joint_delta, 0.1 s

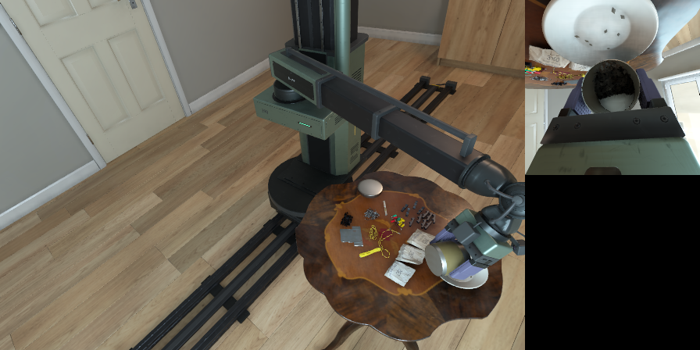R joints -70 224 224 -35 -102 106, 420 729 727, 46 -38 -80, 64 77 0, 67. Torso joints 404. Base. Camera 903 772 1373, -47 -59 -66, -67 72 -17

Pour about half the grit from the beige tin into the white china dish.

R490503503449478496494 B500500500
